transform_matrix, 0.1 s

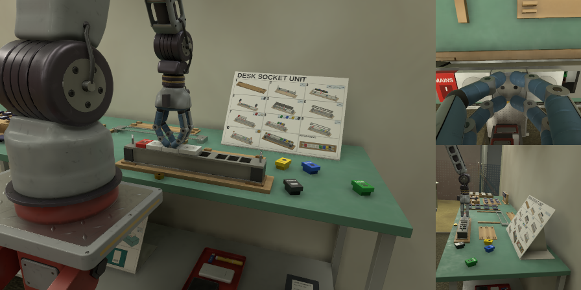R 626 -35 90, 0 0 -100, 1 -100 0, 4, tips 19 -10 146, 18 10 146, -18 10 146, -18 -11 146. Base. Camera -65 -368 322, 91 27 -30, 30 -95 4
matrix: 1.000 0.005 0.000 0.626 0.005 -1.000 0.005 -0.035 0.000 -0.005 -1.000 0.090; gripper: 0.004; thumb: 0.019 -0.010 0.146; index: 0.018 0.010 0.146; middle: -0.018 0.010 0.146; ring: -0.018 -0.011 0.146
base: 0.000 0.000 0.000

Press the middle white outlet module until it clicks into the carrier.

matrix: 1.000 0.006 -0.001 0.626 0.006 -1.000 0.002 -0.035 -0.001 -0.002 -1.000 0.075; gripper: 0.001; thumb: 0.019 -0.007 0.145; index: 0.018 0.004 0.144; middle: -0.018 0.004 0.144; ring: -0.018 -0.004 0.144
